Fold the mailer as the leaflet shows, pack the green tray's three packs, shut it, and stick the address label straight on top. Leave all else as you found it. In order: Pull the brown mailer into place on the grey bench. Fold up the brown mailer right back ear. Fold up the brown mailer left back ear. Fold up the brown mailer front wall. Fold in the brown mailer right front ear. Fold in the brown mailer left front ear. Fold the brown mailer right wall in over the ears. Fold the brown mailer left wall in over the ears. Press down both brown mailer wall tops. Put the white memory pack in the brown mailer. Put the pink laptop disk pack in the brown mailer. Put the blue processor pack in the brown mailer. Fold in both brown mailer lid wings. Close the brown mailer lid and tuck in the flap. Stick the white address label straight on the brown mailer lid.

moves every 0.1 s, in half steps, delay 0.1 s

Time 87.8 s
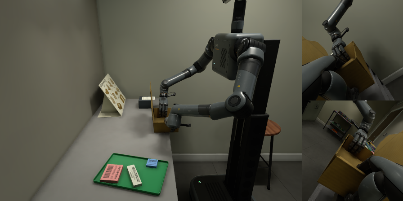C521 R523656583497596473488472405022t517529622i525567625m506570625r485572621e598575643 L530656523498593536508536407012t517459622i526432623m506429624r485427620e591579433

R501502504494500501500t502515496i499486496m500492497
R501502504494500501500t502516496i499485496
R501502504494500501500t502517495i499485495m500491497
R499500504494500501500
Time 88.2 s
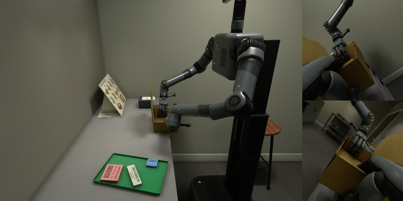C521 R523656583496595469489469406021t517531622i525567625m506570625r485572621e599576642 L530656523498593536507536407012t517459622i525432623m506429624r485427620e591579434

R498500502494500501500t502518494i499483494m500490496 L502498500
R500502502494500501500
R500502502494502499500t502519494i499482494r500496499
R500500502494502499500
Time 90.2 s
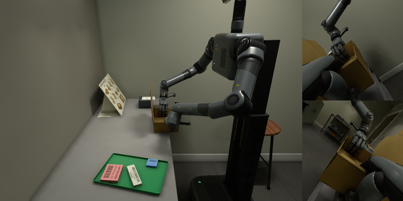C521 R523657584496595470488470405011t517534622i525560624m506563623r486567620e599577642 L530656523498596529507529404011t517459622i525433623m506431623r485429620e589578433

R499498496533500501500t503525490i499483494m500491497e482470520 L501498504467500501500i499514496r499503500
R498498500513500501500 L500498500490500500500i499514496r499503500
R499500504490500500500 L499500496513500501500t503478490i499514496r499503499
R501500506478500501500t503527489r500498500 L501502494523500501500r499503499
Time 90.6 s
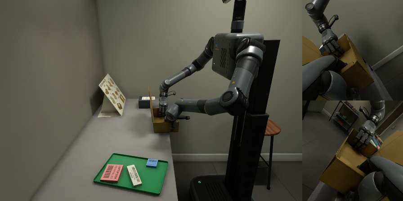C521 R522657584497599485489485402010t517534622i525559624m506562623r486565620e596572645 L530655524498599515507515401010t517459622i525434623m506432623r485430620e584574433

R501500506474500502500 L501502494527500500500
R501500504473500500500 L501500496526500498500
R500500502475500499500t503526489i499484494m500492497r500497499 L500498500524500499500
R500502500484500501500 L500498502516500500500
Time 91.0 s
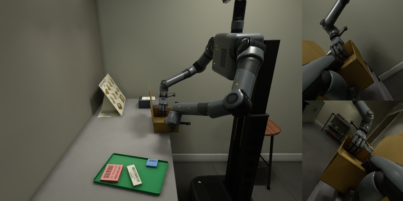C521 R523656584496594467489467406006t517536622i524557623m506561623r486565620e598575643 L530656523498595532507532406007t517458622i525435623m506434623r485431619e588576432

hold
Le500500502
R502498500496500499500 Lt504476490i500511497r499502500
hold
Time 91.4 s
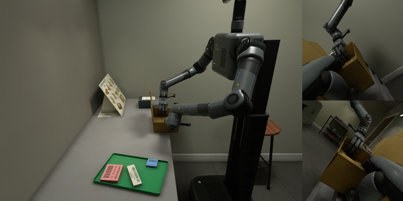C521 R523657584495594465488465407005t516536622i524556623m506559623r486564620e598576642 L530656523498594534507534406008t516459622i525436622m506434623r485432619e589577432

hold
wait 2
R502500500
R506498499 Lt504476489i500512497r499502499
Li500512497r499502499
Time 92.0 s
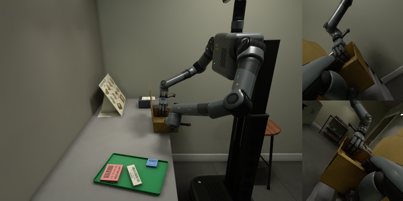C521 R523657584496594465488465407005t516536622i524556623m506559623r486563620e598576642 L530656523498594534507534406007t516459622i525436623m506434623r485432620e588576432

Li500511497r499502499
Li500511497r499502500
Li500511497r499502500
R496500493498498500500 L497498497504502499500i500511497r499502500
R482500475512498499500 L484498481492502500500t505476489i500511497r499503499
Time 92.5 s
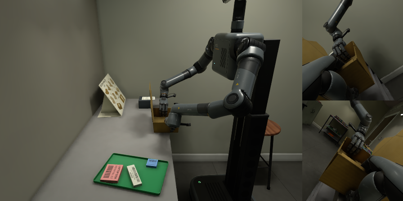C521 R523657584496594466488465407005t516536622i524556623m506559623r486563619e599576642 L530656523498594534507534406007t516459622i525436623m506434623r485431620e588576432

R470500457524498499500 L470496468478500501500i500511497r499503499
R465500452531500499500 L466496465469500501500i500512496m500505499r499502499
R465498452529500502500 L466498466469500501500i500512496r499502500
R465496454523500503500 L466498465478500501500i500512496r499502500
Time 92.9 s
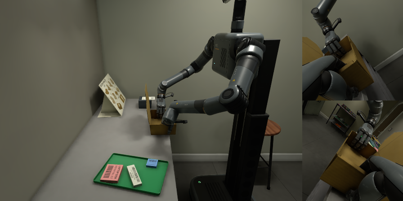C521 R517657577497599484488484402004t516537622i524556623m506559623r486563619e592575641 L524656516498599516507516401005t517458622i525437623m506435623r486432619e583571431

R465498454515500503500t505527488i499484493m500493498r500499500 L467496460486498501500t504476489i500512496r499502500
R465498454 L466498458i500512497r499502500
R463498455 L464498457i500512497r499502500
R463500455 L464498457i500512497r499502500
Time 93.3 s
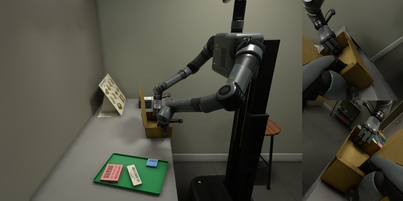C521 R509657568496600494489493401004t516536622i524555623m506558623r486562619e583576636 L517656507498600507508507401005t517458623i525437623m506435623r486433619e579568431

R469500462 L469500462t504475488i500512496m500505499r499502499e486490501
R483498477 L481500478t504474488i500513496r499502499
Li500513496r499502499
Li500512496r499502500
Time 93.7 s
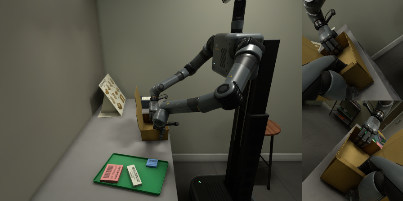C521 R504657561496600494489493401004t516536622i524555623m506558623r486562619e577578630 L511656500498600507508507401004t517457623i525438623m506435623r486433619e577567431

Li500513495m500506498r499502500
Li500513495r499502500 B502500500
Li500513496r499502499 B512500499
Li500513496r499502499 B527500499
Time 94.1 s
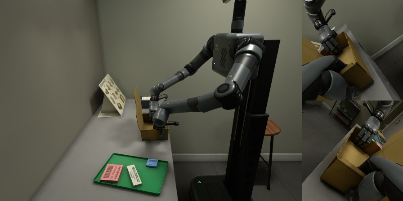C521 R504657561496600493489493401004t516536622i524555623m506558623r486562619e577578630 L511655500497600507508507401004t516457623i525438623m506436623r486433619e577567431

L494502501500500498500i500513496r499502499 B541500498
L490506500i500513495r498502500 B547500498
Li500513495r498501500 B545500498
Li500513495r498501500 B535500498
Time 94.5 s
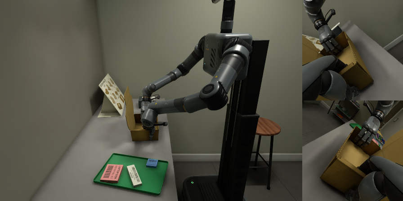C521 R486657560496600493489493401004t516536622i524555623m506558623r486562619e562578629 L493656499498600507508507401004t516457623i525438623m506436623r486433619e562567430

Lr498502500 B520500498
Rt504529487i499485494m500494498r500499500 Lt505474487r498502500
R513496501 Li500513496r498502500
Li500513496r498502500
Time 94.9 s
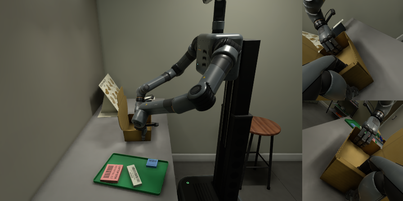C521 R479657560496600494488493401004t516536622i524555624m506558623r486562619e552578629 L486656500499600507507507400004t516457623i525438623m506436623r486434619e551567430

Li500513496r498502499
Li500513495r498502499
Li500513495r498502499
Li500513495r498502500
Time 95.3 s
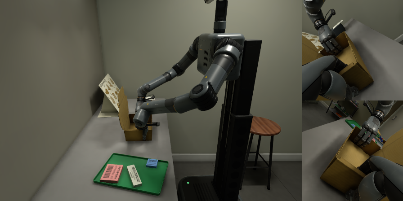C521 R479657560496600493488493401004t516536623i524555624m506558623r486562619e553578629 L486656499498600507507507400004t516457623i525438623m506436623r486434619e551567430

Li500513495r498501500
Li500513495r498501500
Rt505527488i499486494m500494498r500499500 L500500500t505475488i500512496m500505498r499502500
Rt502514495i500493497m500497499 Lt502488495i500506498m500502499r499501500
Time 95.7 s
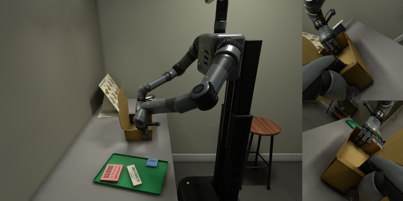C521 R480657560496600493488493401004t516536623i524555624m506558623r486562620e553578628 L487655499498600507507507400004t516457623i525438623m506436623r486433619e552567430

R500498500t500499500i500500501m500500499r500501500 Lt500501500i500500501m500500501r500500499
Ri500501500m500501500 L500496500i500499500m500499500r500499500
R500496502t500499500i500502500m500502500r500502500 Lt500501500i500498500m500498500r500498500
Rt500499499i500502499m500502500r500503500 L500496500t500501499i500498499m500498499r500497500
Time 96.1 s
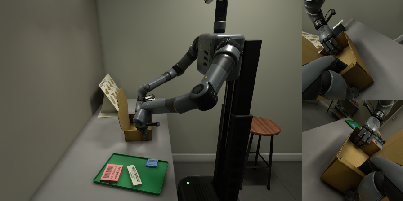C521 R479657560496600493488493401008t516533623i524556624m506559623r486562620e553578629 L487655499498600507507507400008t516460623i525436624m506435624r486433619e552567430

R500498500t500498500i500503500m500504500r500504500 Lt500502500i500497500m500497500r500496500
Rt500491500i501512500m500510500r499510501 L500498498t500515500i501490501m500492501r499492501
Rt501491501m500509501 Lt500516501m500493501
Rm500506501r500505501 Li501494501m500496501r500497501
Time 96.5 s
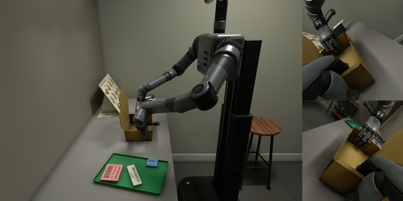C521 R479656560496600494488493401020t516529623i525564624m506566623r485569620e553578629 L486655499498600507507507400021t516467623i526430624m506429624r485426620e552566430

Rr500500501 Lt500506500i500500501m500501500r500501501
Rt500499500r500497500 Li500503500m500503500r500503500
Ri500500501 Li500504500m500504500r500504500
Lr500504500
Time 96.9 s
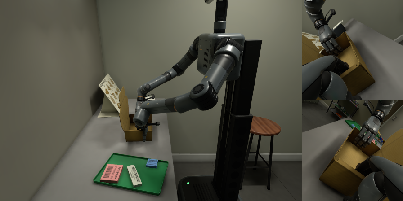C521 R479656560496600494488493401029t517524624i526570624m506570624r485571621e553578629 L487655499498600507507507400031t516476623i526428625m506428624r485426621e552566429

R498500500 L500502498i500502500
hold
L500502500r500501500
hold
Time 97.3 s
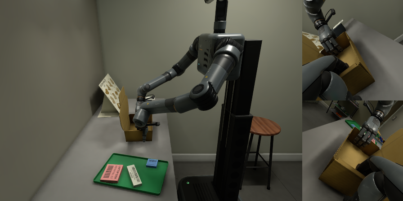C521 R479656560496600494488493401029t517524623i526569625m506570624r485570621e553578629 L486655499498600507507507400029t516476623i526430625m506431625r485430621e552566430

hold
R500476500 L500476500
R500452500 L498450500
R501430504500498498500 L488432501
R502420508499496494500 L482430500500500498500
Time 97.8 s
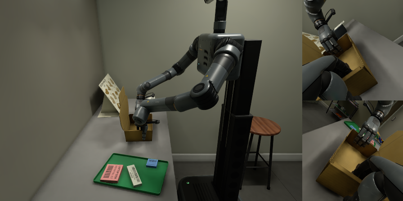C521 R479651560496600494488493401029t517524623i526569625m506570624r485570621e553576631 L486650499498600507507507400029t516476623i526430625m506431625r485430621e552564428

R509438523501492494500 L482444492501502496500
R518470535501490494500 L489468480501504496500
R514496528499492496500 L496492480500504498500
R505510511 L501508487
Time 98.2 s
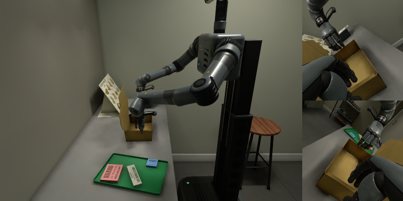C521 R481639565499600494493494400029t517524623i526569625m506570624r485570621e553571636 L483639497500600507506507400029t516476623i526430625m506431625r485430621e551559425

R502518500 L503518495
R502520498 L502520498
R500524500 L500522498
R501530504i500503500 L500528498500502498500m500499501
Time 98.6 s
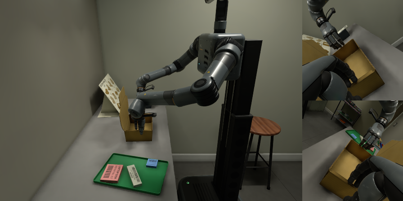C521 R482640566500600492495492400028t517524623i525567624m506570624r485570621e554571636 L483640496500600507505507400029t516476623i526431625m506431624r485430621e551560426

R501532504 L500528498m500498501
Ri500504501 L499528496497500497500m500497502
R499528504i500505502 Li500498501
Lm500496503
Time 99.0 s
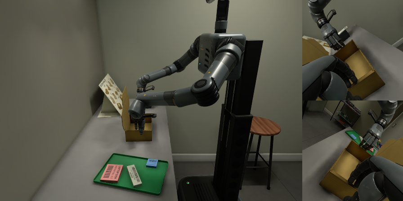C521 R482641565499600491495491401027t517524623i525567623m506569624r485570621e553572635 L483641496500600509504509400027t516476623i525432624m506433623r485430621e551561427

Ri501506502m500501501 Li500497501m500495503
R499524504i501507502 L501522496t501503500i501493501m500491503r500497500
R499502504m500500501 L499500496t501509500i501486501m500484503r499491500e498488492
R499472504505502497500i501507502 L500478492495496497500t500514500i502479500m500481503r499488500e502476483
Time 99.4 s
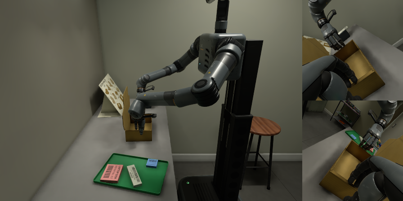C521 R482641565499600491495491401028t517524623i525568624m506570624r485570621e553572636 L483641496499600508505509400029t516477623i526431624m506431623r485430621e551561426

R495434503508516498500i500503501m500499501 L498464474495478497500t500512500m500478501r499488500e519466467
R493410508510530498500i500497500 L501462449493458497500i500495499m500492499
R496416509510542498500i500496499m500500499 L506474433493446497500i500502500m500501499
R492432508511552495500m500500499 L502484426496442499500i500504500m500506499
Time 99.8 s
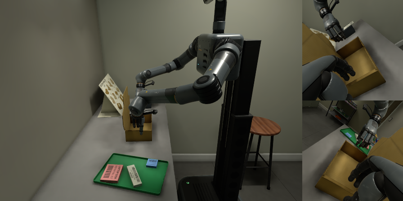C521 R480630567501600496483496401031t517524623i526573626m506570625r485570621e555567641 L482635490501600505520504402063t517490623i527411624m506409625r484416621e555555420

R486450509511556494500 L498492425498442502500
R480458511511556495500i500499500 L494494424504444507500
R478462513509556496500 L495496423506446509500
R480460513507558496500 L497496421508446510500
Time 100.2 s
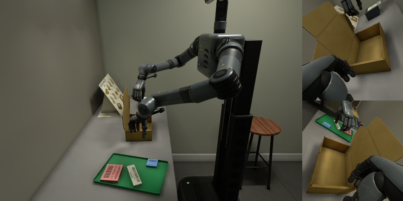C521 R478617570504600504447506416029t517524623i526570625m506570624r485570621e557563644 L482632474498600504559504420059t517491623i527415624m506415624r484415621e567548411

R478456511505558497500 L495498421508444510500
R472454510503556495500 L493502422508444508500
R461454510499556494500 L491508422508444507500
R451456511496556491500 L491514420505442503500
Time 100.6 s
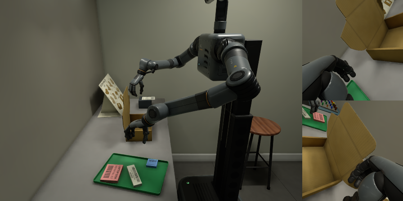C521 R473608572509599505417511446029t517524623i526569625m506570624r485570621e555564643 L481632457489599507586513450059t517491623i527415624m506415624r484415621e581550408

R445458512493556487500 L491528420504440499500
R443462512491554486500 L491542420505438497500
R451472509491546488500 L491560420505434493500
R460480507492534492500 L492570424503436487500
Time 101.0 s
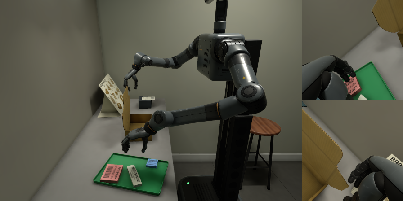C521 R462599575519598495403517483029t517524623i526569625m506570624r485570621e547565637 L478637441486599506599514491059t517491623i527415624m506415624r484415621e592566414

R477488505495518495500 L495572438502444483500
L495562456500456484500
L497540478499476488500
L499514496499492494500
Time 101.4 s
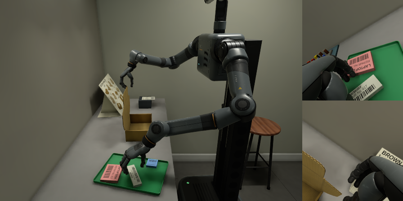C521 R456596575522597488402522498029t517524623i526569625m506570624r485570621e542565633 L477650427495600504595504531059t517491623i527415624m506415624r484415621e590579425

L500502502
hold
R500500500 L500502500t500497500i500503500m500503500r500503500
L498512500t500495500i499505500m500505500r500505500
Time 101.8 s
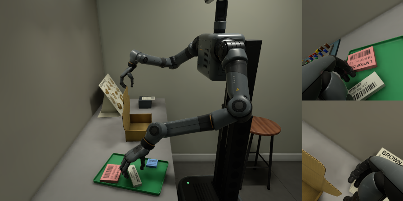C521 R457596575522597488402521498029t517524623i526569625m506570624r485570621e543565634 L477652426497600503594502534059t517491623i527415624m506415624r484415621e588580426

L498524500t500495500i499505500m500505500
L500528500t500495500i500505500m500505500r500505500
L500526500t500496500i500505500m500505500r500505500
L500516500t500496500i500505500m500505500r500505500
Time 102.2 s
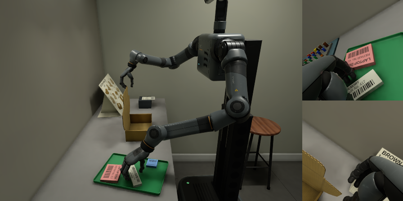C521 R457596575522597488402522498029t517524623i526569625m506570624r485570621e543565633 L477656426497600503594502534049t517486623i527421625m506421625r484420621e587582428

Lt500496500i500505500m500505500r500505500
Li500504500m500505500r500505500
Lt500496500i500504500m500505500r500505500
Lt500495500i500504500m500505500r500505500
